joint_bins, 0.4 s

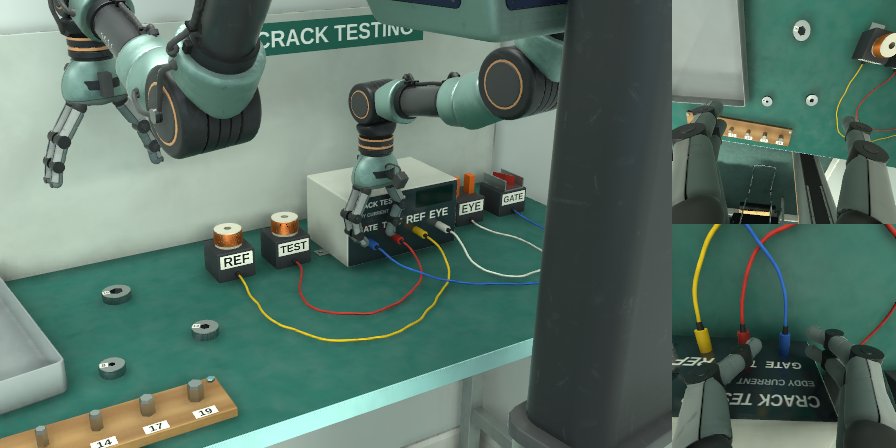R joints 22 0 58 0 -81 -87, 521 -239 71, -2 0 -100, 5 100 0, 49, tips 0 -34 146, 12 33 147, -12 32 147. L joints 31 -3 81 -3 -113 91, 568 215 279, 0 0 -100, 0 -100 0, 126, tips 0 75 145, 12 -74 147, -12 -74 147. Torso joints 930. Base. Camera -446 597 616, 73 -57 -38, -61 -79 0

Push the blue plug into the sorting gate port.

95 125 207 125 82 129 103 128 128 128 128 127 128 128 128 128 128 128 128 128 128 128 255 128 128 128 128 128 128 128 128 128 128 128 128 128
